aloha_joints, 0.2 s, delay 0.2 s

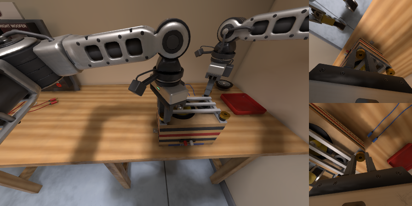R joints 126 37 -127 86 -61 81 163, 494 -230 1061, 0 0 -100, 82 -58 0, 26. L joints 100 10 -82 100 101 -98 -153, 353 -32 1061, 0 0 -100, 91 42 0, 26. Torso joints 419. Base. Head 0 40. Camera 125 0 1302, 77 0 -64, 0 -100 0
[1.740, 0.172, -1.426, 1.748, 1.766, -1.711, -2.673, 0.24, 2.199, 0.649, -2.209, 1.506, -1.065, 1.406, 2.839, 0.24, 0.419, 0.000, 0.000, 0.000, -0.002, 0.700]

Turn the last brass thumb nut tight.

[1.743, 0.171, -1.423, 1.747, 1.769, -1.714, -2.670, 0.00, 2.202, 0.647, -2.207, 1.505, -1.063, 1.410, 2.847, 0.00, 0.419, 0.000, 0.000, 0.000, -0.002, 0.700]
